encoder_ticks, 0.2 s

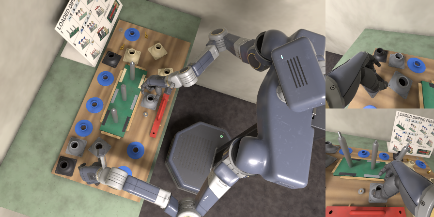R joints 39 46 -94 110 10 -76 95, 474 -21 121, 14 41 -90, 96 -29 1, 33, tips 15 11 125, 16 75 125, 6 44 74, -10 40 65, -21 39 59. L joints 63 52 -70 76 47 -56 52, 607 353 105, 20 -46 -86, -80 -58 12, 35, tips 15 -10 125, 16 -77 125, 6 -44 74, -10 -40 66, -22 -39 59. Torso joints 674. Base. Camera 378 457 1343, 1 -34 -94, -95 -30 10
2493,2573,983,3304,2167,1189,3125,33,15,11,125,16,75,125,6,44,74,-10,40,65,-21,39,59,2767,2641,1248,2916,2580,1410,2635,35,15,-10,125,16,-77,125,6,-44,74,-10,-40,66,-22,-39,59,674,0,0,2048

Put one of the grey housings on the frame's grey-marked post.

2619,2523,888,3316,2107,1271,3149,36,15,12,125,15,81,126,7,44,75,-10,40,66,-21,39,59,2680,2679,1275,2782,2576,1491,2631,21,16,-26,123,17,-65,123,6,-44,73,-10,-40,65,-21,-39,58,674,0,0,2048
